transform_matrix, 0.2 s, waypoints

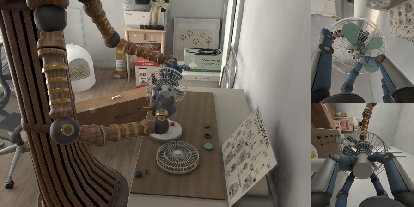R 524 -8 1057, 0 100 0, 71 0 71, 50, tips 0 -33 178, 35 0 178, 1 36 177, -34 1 177. L 546 121 1072, 6 -100 6, 62 -1 -79, 6, tips 0 13 177, 124 0 174, -1 -13 178, -116 0 176. Base. Camera 623 -1470 1886, -9 85 -52, 99 10 0
right matrix: -0.707 0.708 -0.001 0.524 0.002 0.003 1.000 -0.008 0.708 0.707 -0.004 1.057; gripper: 0.050; thumb: 0.000 -0.033 0.178; index: 0.035 0.000 0.178; middle: 0.001 0.036 0.177; ring: -0.034 0.001 0.177
left matrix: -0.785 0.616 0.060 0.546 -0.085 -0.011 -0.996 0.121 -0.613 -0.788 0.061 1.072; gripper: 0.006; thumb: 0.000 0.013 0.177; index: 0.124 0.000 0.174; middle: -0.001 -0.013 0.178; ring: -0.116 0.000 0.176
base: 0.000 0.000 0.000

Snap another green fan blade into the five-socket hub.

right matrix: -0.708 0.707 -0.001 0.524 0.002 0.003 1.000 -0.009 0.707 0.708 -0.004 1.057; gripper: 0.035; thumb: -0.001 -0.001 0.160; index: -0.011 0.000 0.149; middle: 0.000 -0.008 0.150; ring: 0.012 0.001 0.146
left matrix: -0.785 0.619 0.034 0.548 -0.049 -0.007 -0.999 0.115 -0.618 -0.786 0.036 1.073; gripper: 0.000; thumb: 0.000 -0.009 0.163; index: 0.129 0.000 0.171; middle: 0.000 0.020 0.153; ring: -0.116 0.000 0.177
